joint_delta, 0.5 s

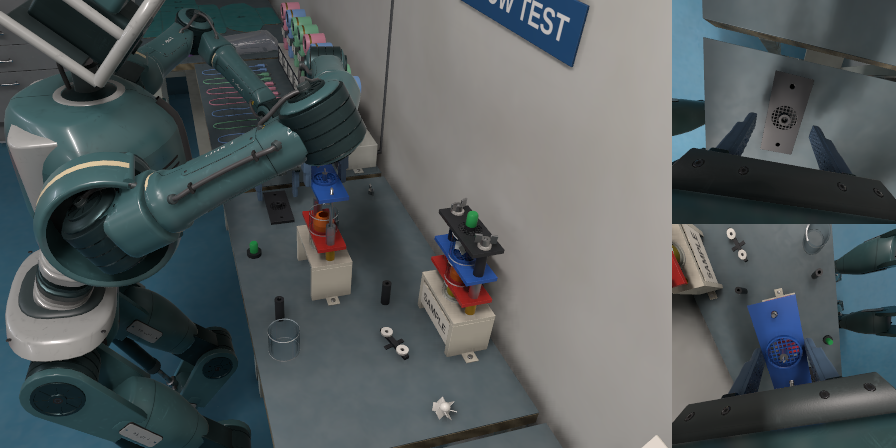R joints 119 12 -104 96 -62 83 -12, 398 2 239, 0 -5 -100, -100 -1 0, 55. L joints 103 62 -124 125 -99 71 -28, 353 269 45, 0 5 -100, 100 -2 0, 74. Torso joints 326. Base. Camera 159 -887 790, 23 78 -58, 96 -27 3

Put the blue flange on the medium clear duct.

R459491455528453436523490 L499500499500499499500500 B500500500
